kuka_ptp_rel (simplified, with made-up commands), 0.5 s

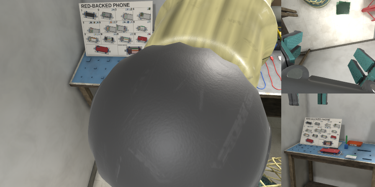R joints 122 -5 96 93 122 91 -80, 449 336 1263, 0 0 -100, 0 100 0, 112. Torso joints 642. Base. Camera 430 377 1585, 41 -43 -81, -80 -59 -9

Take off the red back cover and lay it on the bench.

PTP_REL {A1 0.15, A2 -0.18, A3 0.07, A4 0.07, A5 0.05, A6 -0.03, A7 0.24}
SET_base({forward 96.3, left -5.9, turn_left -7.36})
